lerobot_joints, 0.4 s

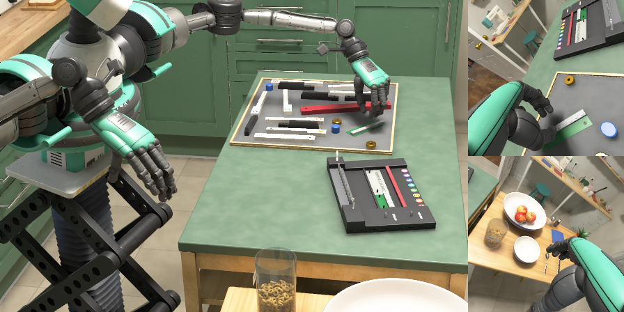R joints 91 95 -52 130 -91 83 -145, 403 -332 269, 1 0 -100, 100 1 1, 96, tips 15 -12 123, 21 106 124, 4 106 125, -13 107 122, -28 104 102. L joints 87 80 -86 68 120 -55 -51, 529 538 61, 2 -2 -100, -88 47 -3, 21, tips 14 -29 124, 23 -65 125, 7 -65 125, -10 -40 66, -21 -39 60. Torso joints 230. Base. Camera 1098 -1283 915, -42 78 -46, 89 45 -4
{"right_j1.pos": 90.9, "right_j2.pos": 95.5, "right_j3.pos": -51.8, "right_j4.pos": 129.7, "right_j5.pos": -90.7, "right_j6.pos": 82.5, "right_j7.pos": -144.6, "right_grip.pos": 100, "right_thumb_x.pos": 15.0, "right_thumb_y.pos": -12.1, "right_thumb_z.pos": 123.1, "right_index_x.pos": 21.1, "right_index_y.pos": 105.7, "right_index_z.pos": 124.2, "right_middle_x.pos": 4.0, "right_middle_y.pos": 106.3, "right_middle_z.pos": 125.3, "right_ring_x.pos": -12.5, "right_ring_y.pos": 106.7, "right_ring_z.pos": 121.6, "right_little_x.pos": -28.1, "right_little_y.pos": 104.4, "right_little_z.pos": 102.2, "left_j1.pos": 86.7, "left_j2.pos": 80.5, "left_j3.pos": -85.8, "left_j4.pos": 68.3, "left_j5.pos": 120.2, "left_j6.pos": -55.1, "left_j7.pos": -51.0, "left_grip.pos": 22, "left_thumb_x.pos": 14.4, "left_thumb_y.pos": -28.9, "left_thumb_z.pos": 124.0, "left_index_x.pos": 23.3, "left_index_y.pos": -64.6, "left_index_z.pos": 125.3, "left_middle_x.pos": 6.5, "left_middle_y.pos": -65.3, "left_middle_z.pos": 125.4, "left_ring_x.pos": -9.6, "left_ring_y.pos": -40.1, "left_ring_z.pos": 65.9, "left_little_x.pos": -21.4, "left_little_y.pos": -38.8, "left_little_z.pos": 59.7, "t1.pos": 230.4, "forward.pos": 0.0, "left.pos": 0.0, "turn_left.pos": 0.0}

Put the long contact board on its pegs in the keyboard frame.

{"right_j1.pos": 90.9, "right_j2.pos": 95.4, "right_j3.pos": -51.8, "right_j4.pos": 129.8, "right_j5.pos": -90.7, "right_j6.pos": 82.6, "right_j7.pos": -144.6, "right_grip.pos": 100, "right_thumb_x.pos": 14.9, "right_thumb_y.pos": -12.0, "right_thumb_z.pos": 123.1, "right_index_x.pos": 21.1, "right_index_y.pos": 105.6, "right_index_z.pos": 124.2, "right_middle_x.pos": 3.9, "right_middle_y.pos": 106.3, "right_middle_z.pos": 125.3, "right_ring_x.pos": -12.6, "right_ring_y.pos": 106.7, "right_ring_z.pos": 121.6, "right_little_x.pos": -28.1, "right_little_y.pos": 104.3, "right_little_z.pos": 102.2, "left_j1.pos": 85.3, "left_j2.pos": 79.9, "left_j3.pos": -86.0, "left_j4.pos": 67.3, "left_j5.pos": 121.1, "left_j6.pos": -54.5, "left_j7.pos": -52.9, "left_grip.pos": 22, "left_thumb_x.pos": 14.6, "left_thumb_y.pos": -28.8, "left_thumb_z.pos": 124.0, "left_index_x.pos": 23.3, "left_index_y.pos": -64.7, "left_index_z.pos": 125.2, "left_middle_x.pos": 6.5, "left_middle_y.pos": -65.4, "left_middle_z.pos": 125.3, "left_ring_x.pos": -9.6, "left_ring_y.pos": -40.1, "left_ring_z.pos": 66.0, "left_little_x.pos": -21.2, "left_little_y.pos": -38.8, "left_little_z.pos": 59.7, "t1.pos": 230.4, "forward.pos": 0.0, "left.pos": 0.0, "turn_left.pos": 0.0}
